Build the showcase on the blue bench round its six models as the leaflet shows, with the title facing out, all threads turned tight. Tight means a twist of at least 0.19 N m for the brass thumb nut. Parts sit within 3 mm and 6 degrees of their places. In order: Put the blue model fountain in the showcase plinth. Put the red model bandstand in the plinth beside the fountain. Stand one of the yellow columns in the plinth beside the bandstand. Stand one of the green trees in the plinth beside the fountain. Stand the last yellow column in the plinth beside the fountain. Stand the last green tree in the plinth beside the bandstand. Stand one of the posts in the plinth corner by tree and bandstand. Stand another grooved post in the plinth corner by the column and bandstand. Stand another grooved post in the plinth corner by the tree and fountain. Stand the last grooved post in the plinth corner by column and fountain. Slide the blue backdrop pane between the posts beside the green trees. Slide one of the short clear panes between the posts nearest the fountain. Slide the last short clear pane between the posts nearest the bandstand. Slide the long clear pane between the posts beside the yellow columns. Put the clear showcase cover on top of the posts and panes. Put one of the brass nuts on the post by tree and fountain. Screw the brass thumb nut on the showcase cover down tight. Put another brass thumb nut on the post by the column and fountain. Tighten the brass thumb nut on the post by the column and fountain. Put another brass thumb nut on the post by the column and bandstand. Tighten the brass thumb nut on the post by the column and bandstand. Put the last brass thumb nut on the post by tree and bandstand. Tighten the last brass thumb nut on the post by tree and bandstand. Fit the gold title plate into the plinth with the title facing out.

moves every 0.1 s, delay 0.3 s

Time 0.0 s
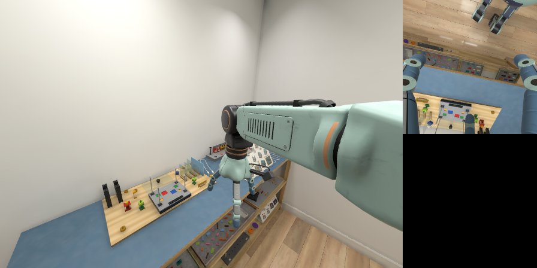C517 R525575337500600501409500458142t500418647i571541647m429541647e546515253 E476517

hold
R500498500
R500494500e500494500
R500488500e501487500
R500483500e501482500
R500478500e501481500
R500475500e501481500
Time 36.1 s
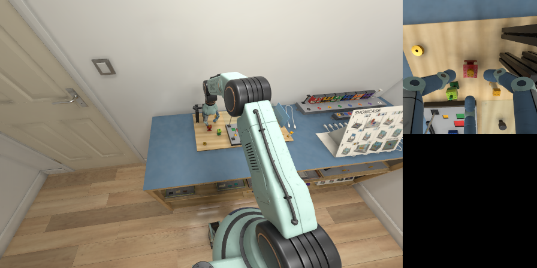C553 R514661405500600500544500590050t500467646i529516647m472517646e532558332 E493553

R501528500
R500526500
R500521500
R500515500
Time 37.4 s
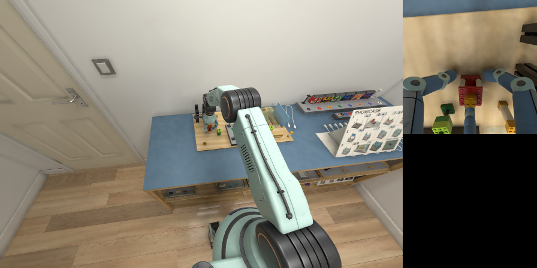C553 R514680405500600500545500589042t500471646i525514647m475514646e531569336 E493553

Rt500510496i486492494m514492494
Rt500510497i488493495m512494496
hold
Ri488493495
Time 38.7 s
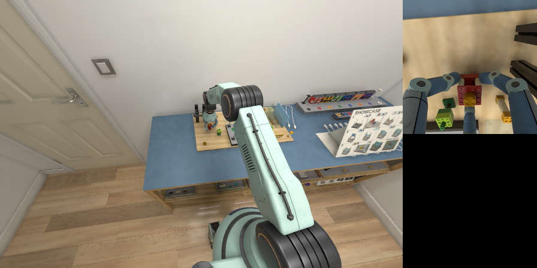C553 R515672405500600501545499589033t500475646i521512646m479512646e532562333 E493553

R528451497t500513495i484490492
R538458496500499500500m515492493
R548471495500499500500
R554484495499498500500
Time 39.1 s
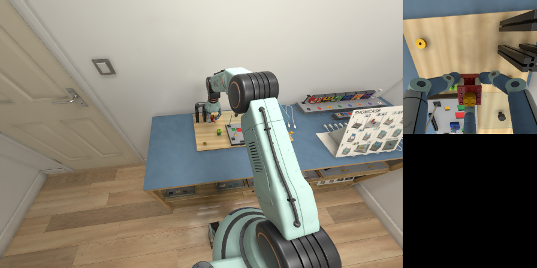C553 R521650405500600500544500590033t500475646i521512646m480511646e538548327 E493553

R558493494
R557500494499499500500
R555512494500499500500
R548524495500498500500
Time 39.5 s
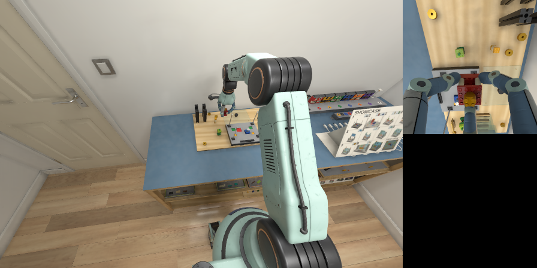C553 R542638402499600500542500591032t500475646i521512646m480511646e549540323 E493553

R529540497
R510552499
R501552500
R499546499
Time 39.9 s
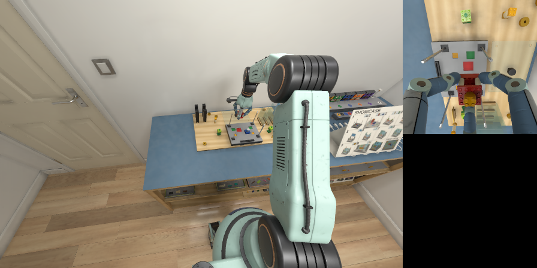C553 R564646400499600500540501592032t500475646i521512646m480511646e558543326 E493553

R499534499
R500524500
R500511500i484489492m514491493
R500503500
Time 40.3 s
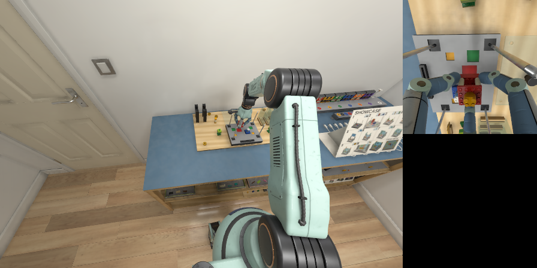C553 R565667400499600499540501592032t500475646i521512646m480511646e559553332 E493553

hold
hold
R501501500
R502503500500501500500
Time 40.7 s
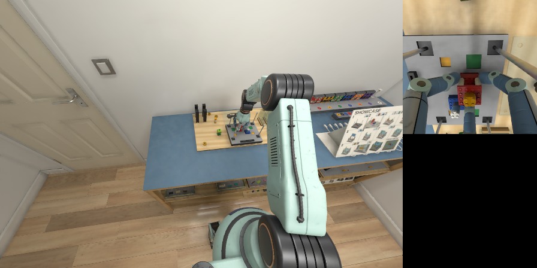C553 R565671400499600500540500592032t500475646i521512646m480511646e559555333 E493553

R503504499
R502504499
R500504500
R500504500
R500504500
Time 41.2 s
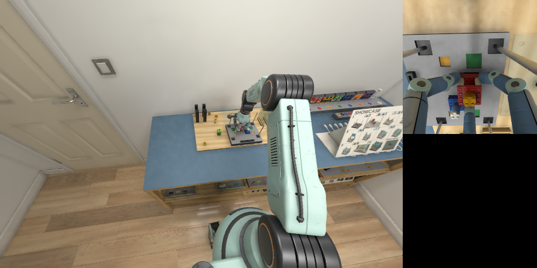C553 R566673400499600500541500591032t500475646i521512646m480511646e560556333 E493553

R500504500
R500504500
R500500500i485488492m515492493
hold
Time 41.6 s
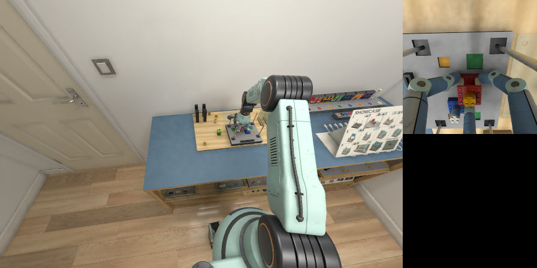C553 R566674400499600500541500591032t500475646i521511646m480511646e560557333 E493553

hold
hold
hold
hold
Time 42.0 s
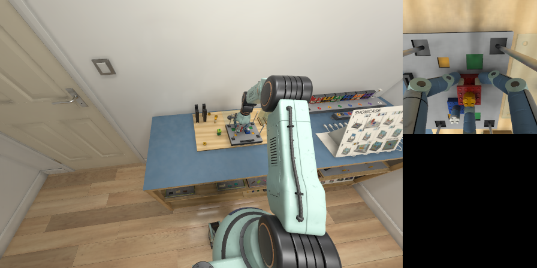C553 R566674400499600500541500591032t500475646i521511646m480511645e560557333 E493553

Rt500507497i491493496m508495496
Rt500501500i499499500m501500500
Rt500498500i502501500m498501500
Rt500497500i503502500m497502500
Rt500497500i503502500m497502500
hold
Ri502501500
Rt500499500i502501500
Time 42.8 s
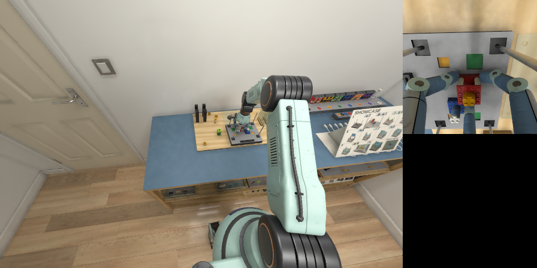C553 R566674400499600500541500591039t500471646i524513646m477512646e560557333 E493553

R500497500
R500492500i501500500
R500486500i501501500m498501500
R500482500m498502500
R500480500i501501501m498502501
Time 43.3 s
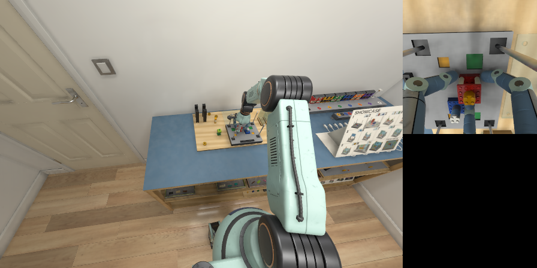C553 R566673400499600500541500591042t500470646i526514646m476513646e560556333 E493553

R500482500
R500487500
R500494500i500501500
hold
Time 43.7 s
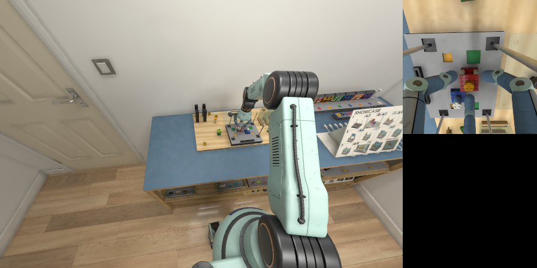C553 R566665400499600500541500591045t500470646i527515646m474515646e559551330 E493553

R500500500
hold
R500495500t500505500i496497500m505497500
R500484500
R500471500t500505500i496497500m505497500
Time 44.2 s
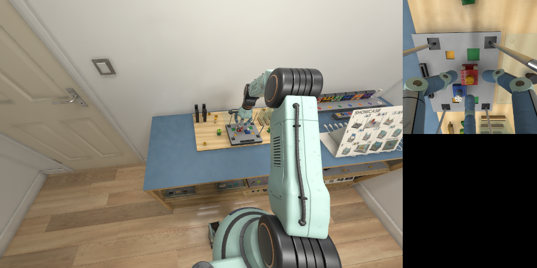C553 R566663400499600500541500591046t500470646i527516647m473515647e559550330 E493553

R500461500t500501500i498499499m502499499
R494456504500498500500t500506498i492496497m508496497
R481459512500493500500t500502499i497498499m504498499
R467470520500488500500t500507498i491495497m509495497
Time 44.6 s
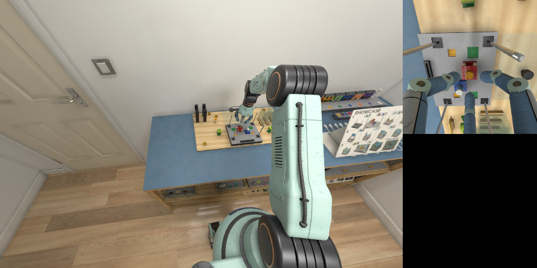C553 R566654400499600500541500591036t500475646i523513647m478513647e559544326 E493553

R457485526500484500500t500498502i502501502m497502502
R452497528500482500500
R451504529500481500500t500496501
R453511528500482500500
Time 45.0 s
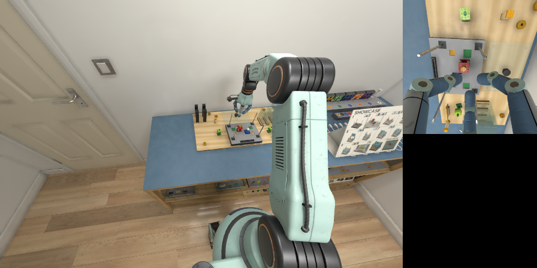C553 R556638406499600500529500596022t500479645i517509644m485509645e553544327 E493553

R456522525500484500500m499500500
R466531520501488500500
R480535512501493500500
R490534506501496501500
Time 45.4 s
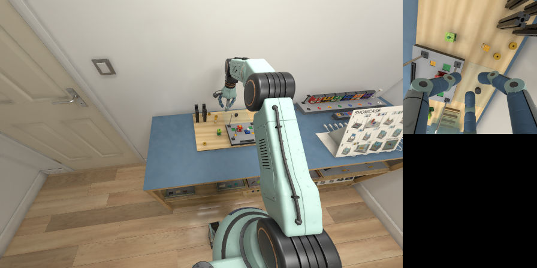C553 R535641418500600499501501600032t500476646i520511647m480512647e542562335 E493553

R497528503
R500518501
R500508500
hold
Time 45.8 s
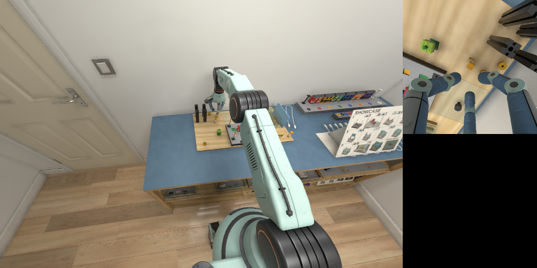C553 R527656422500600500491500600032t500476646i520512647m480512647e539575339 E493553

hold
hold
R501508500500501500500
R501516500500502499500
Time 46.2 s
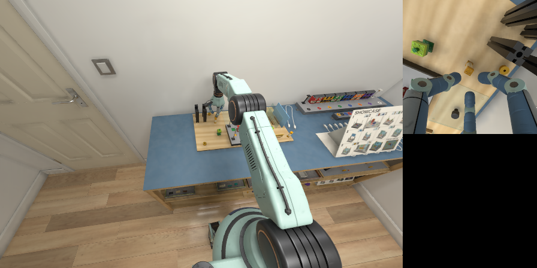C553 R527659423499600500491500600032t500476646i520512647m480512647e539576339 E493553

R501522500500502499500
R500523500500502500500
R500520500
R500515500
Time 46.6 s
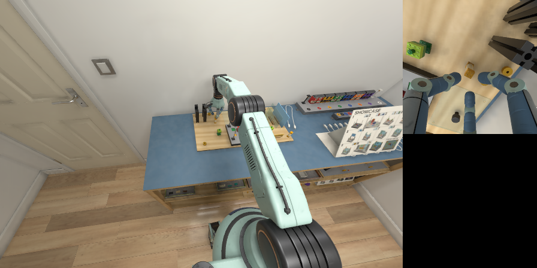C553 R527665423500600500493500600032t500476646i520512647m480512647e539580340 E493553

R500507500
R500502500
hold
hold
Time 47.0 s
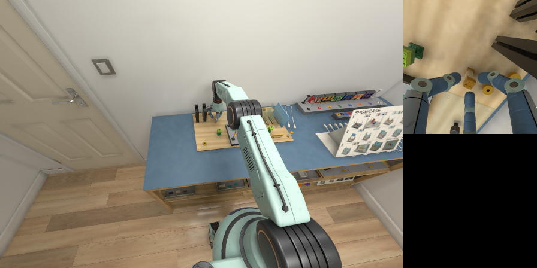C553 R527672423500600500495500600032t500476646i520512647m480512647e539584340 E493553

Rt500504501i495497500m505497500
hold
Rt500505500i495497500m505497500
Rt500506500i495497500m505497500
Rt500506500i495497500m505497500
Rt500505500i495497500m505497500
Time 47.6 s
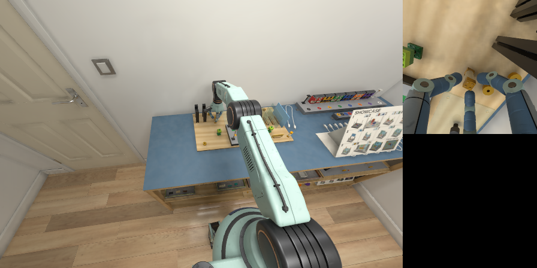C553 R527672423500600500494500600024t500479647i517509647m483510647e539584340 E493553

Rt500502499i496498498m504498498
R500501500t500507496i490495494m510494494
Rt500512494i484491490m516491490
Rt500513493i482491489m517491489
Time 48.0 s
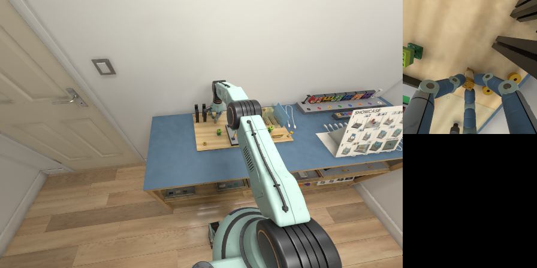C553 R527672423500600500494500600016t500484648i514508648m486508648e539584341 E493553

Ri483491490
hold
hold
R500487500
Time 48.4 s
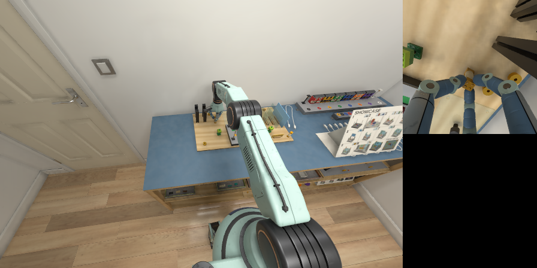C553 R527672423500600500494500600014t500485646i513507647m487507646e539584340 E493553

R501472499
R503458497
R507452493500499500500
R514449485
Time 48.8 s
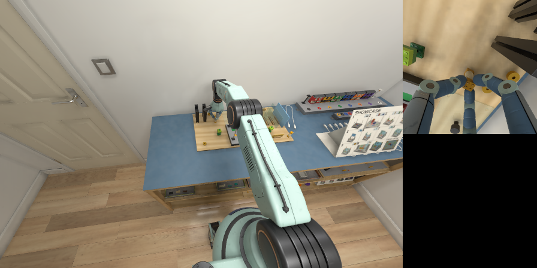C553 R527666422500600500494500600014t500485646i513507647m487507646e539579340 E493553

R522452476499499500500
R531464466499498500500
R537480459500497500500
R540491455500497500500
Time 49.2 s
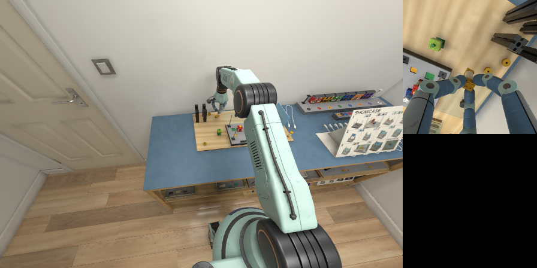C553 R533645416500600501493499600014t500485646i513507647m487507646e543557333 E493553

R540501456499497500500t500511495i482492490m517493491
R535517462
R529532469499498499500
R516541482
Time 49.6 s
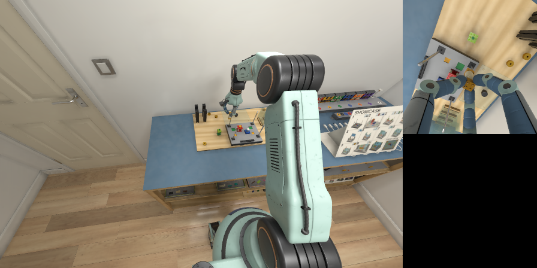C553 R550640398500600501489499599014t500485646i513507647m487507646e551536321 E493553

R505543494500500500500
R500537499
R499526500
R500513500
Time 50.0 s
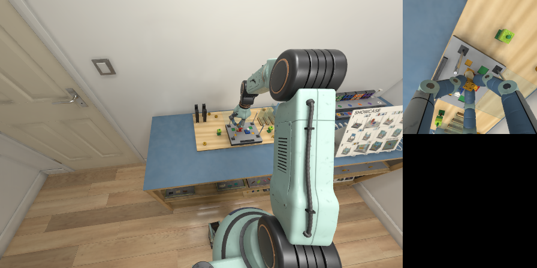C553 R558656389500600501487499599014t500486646i513507647m487507646e555538322 E493553

R500504500
hold
hold
hold
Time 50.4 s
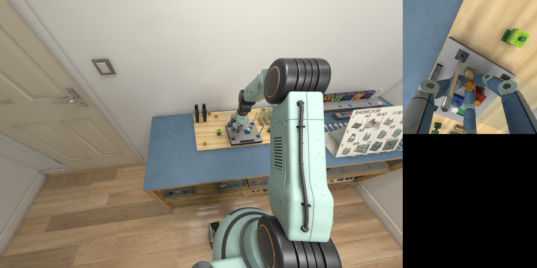C553 R558664389500600501487499599014t500486646i513507647m487507646e555542325 E493553

R501502500
R502504500501499500500
R502505500i481493490m518493490
R501505500
R500504500
R500504500
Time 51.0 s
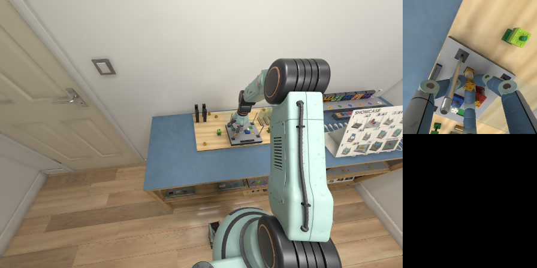C553 R558665389500600502487498599014t500486646i513507647m487507646e555542325 E493553

R500504500
R500504500
R500503500
R500500500
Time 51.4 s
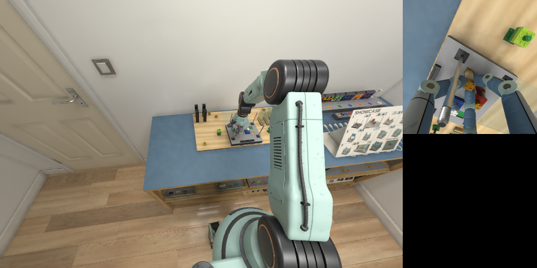C553 R559667389500600502487498599014t500486646i513508647m487508646e555544326 E493553

hold
hold
hold
hold
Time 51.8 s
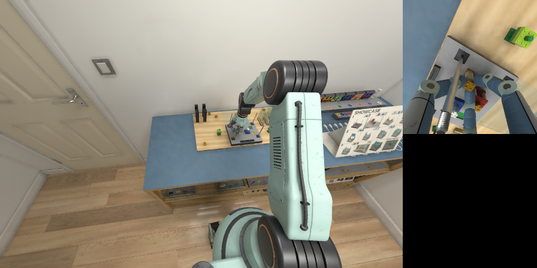C553 R559667389500600502486498599014t500486646i513508647m487508646e555544326 E493553

hold
Rt500506497i487495494m512495494
Rt500502500i497499499m503499499
Rt500498500i501501500m499501500
Rt500497500i503502500m497502500
Rt500495499i505503499m496503499
Rt500494500m496503500
Rt500496500m497502500
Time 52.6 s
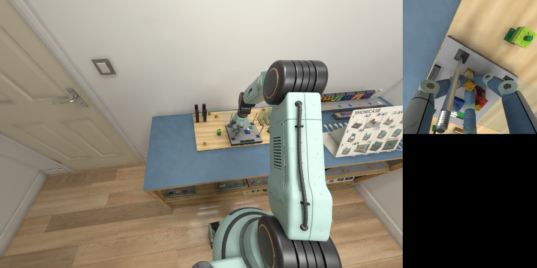C553 R559667389500600502487498599017t500484646i514508647m485508647e555544326 E493553

Rm499500500
hold
hold
R500487500t500494500i505503500m494503500
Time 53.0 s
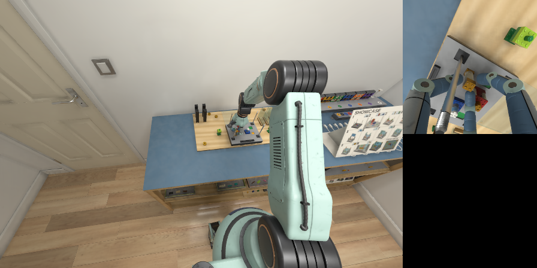C553 R559667389500600502487498599027t500478646i519511646m482511646e555544326 E493553

R500471500
R500457500
R498450500500501500500
R487452503500506500500
R472459507499512500500
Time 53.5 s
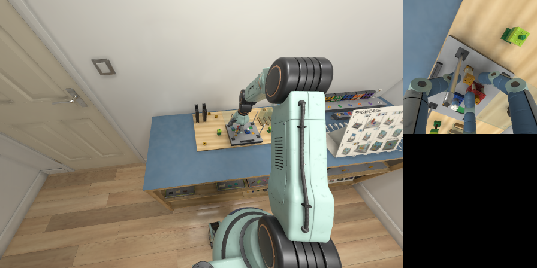C553 R559658389500600502486498599037t500473646i523513646m477513646e555537322 E493553

R455477510498518500500
R446496512498522500500
R452518511499520500500
R466535508500514500500
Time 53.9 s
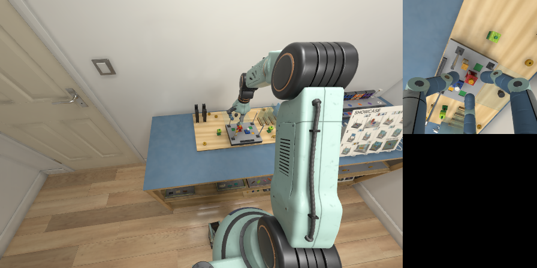C553 R550639391500600502499498600040t500472646i524514646m476514647e549532317 E493553

R482546503500508501500
R494547501
R500539500
R501527500
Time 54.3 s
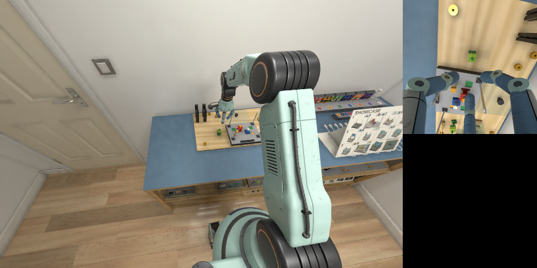C553 R532649395501600500525500597040t500472646i524514646m476514647e542541324 E493553

R501513499
hold
R500500500
hold
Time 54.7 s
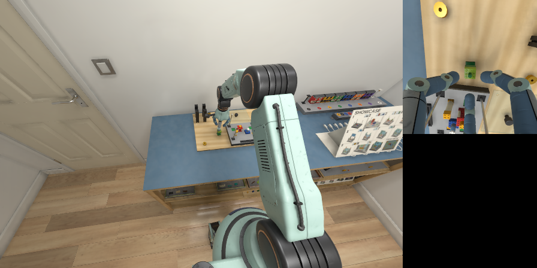C553 R531664395500600500526500597040t500472646i524514646m476514647e541547328 E493553

R500501500
R500506500500503500500
R499511501500506500500
R499515501
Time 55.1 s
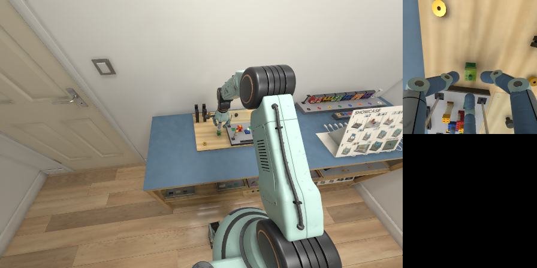C553 R531664395500600500526500597040t500472646i524514646m476514647e541547328 E493553

R500516500
R500514500
R500510500
R500505500
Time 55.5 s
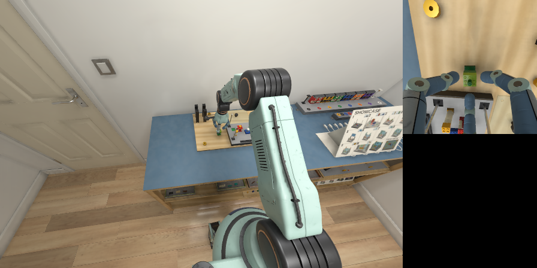C553 R531670395500600500531500595040t500472646i524514646m476514647e541551330 E493553

hold
hold
hold
Rt500510500i491495500m509495500
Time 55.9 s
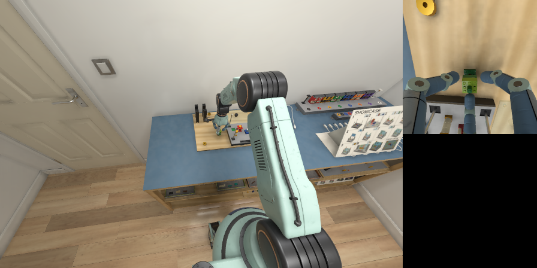C553 R531673395500600500531500595040t500472646i524514646m476514647e541553331 E493553

Rt500502500i496498499m504498499
Rt500502500i497498500m503498500
Rt500504500i496498500m504498500
Rt500504501i497498501
Rt500504500i496498500m504498500
Rt500503498i496497497m505497497
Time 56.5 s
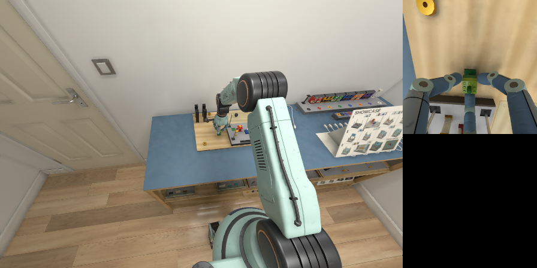C553 R531673395500600500531500595030t500476646i519511646m480511646e541553331 E493553

Rt500508496i490493494m511494494
Rt500512494i484490491m516491491
hold
Rm513492493
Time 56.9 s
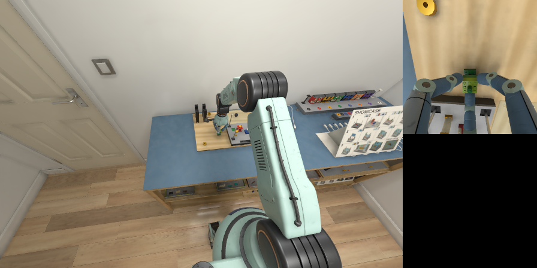C553 R531673395500600500531500595026t500479647i518510646m483510647e541553331 E493553

Rt500508497i490494495m508495496
hold
hold
R500488500
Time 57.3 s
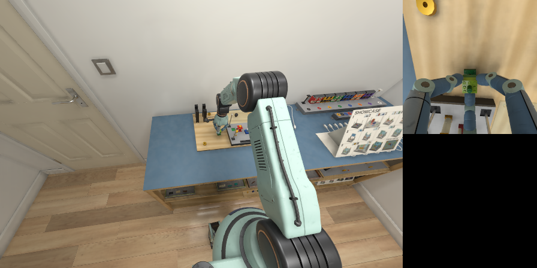C553 R531673395500600500531500595023t500480646i517510646m484509646e541553331 E493553

R501475500
R504464501
R509457502
R518453503500501500500
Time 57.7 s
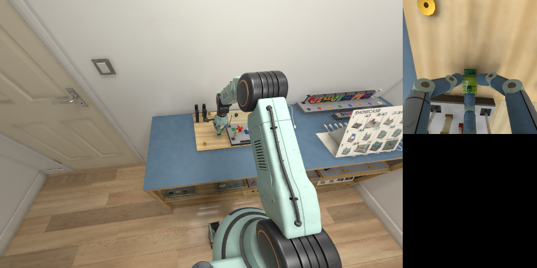C553 R531669395500600500531500595024t500479646i517510646m483509646e541549329 E493553

R528455505499502500500
R539463507499502500500i491493495
R547474509t500510495i489492494m510495495
R552486510500502500500t500508496i491493495m509496496
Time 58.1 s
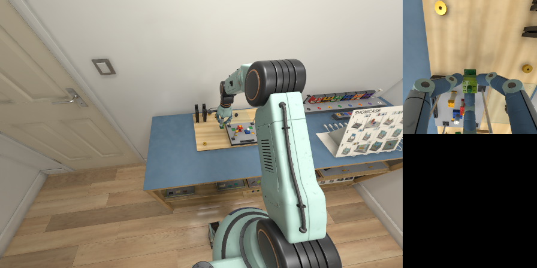C553 R537651396500600500532500595024t500479646i517510646m483509646e546540323 E493553

R555496510
R556505510499502500500t500509497i490492495m509495496
R553512510499502501500t500509496i489492494m510494495
R547523508500502500500
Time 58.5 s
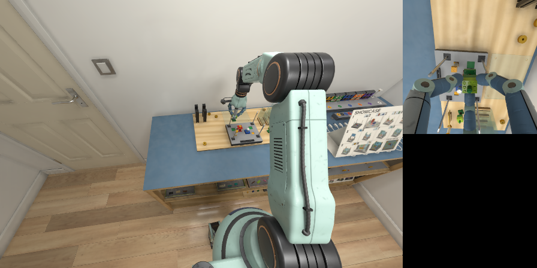C553 R558641400499600500534500594024t500479646i517510646m484509646e557539323 E493553

R540532506500502500500
R528538505t500511495i487491493m511493494
R516538503
R507531501t500512495i486490492m512492494
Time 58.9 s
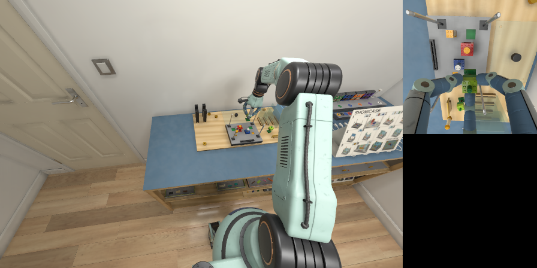C553 R580648403498600499537502593024t500479646i517510646m484509646e567550329 E493553

R502522500
R500511500
Rm512493494
R500500500t500508497i491493496m507496497
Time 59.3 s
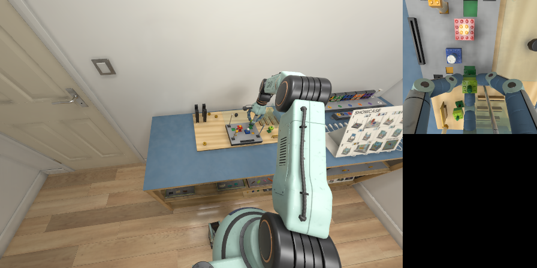C553 R587663405498600499537502593023t500480646i517510646m484509645e571558332 E493553

hold
Ri491493495
R501502500500501500500
R503504499500501499500
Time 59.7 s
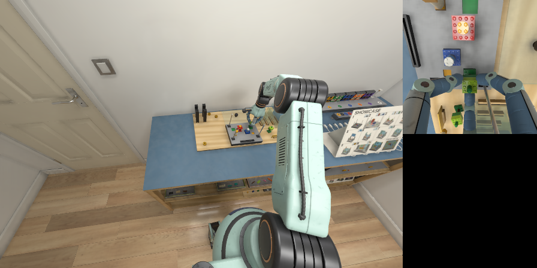C553 R587664405498600499537502593024t500479646i517510646m484509646e571558333 E493553

R503504499500501499500
R501504500
R500504500
R500504500
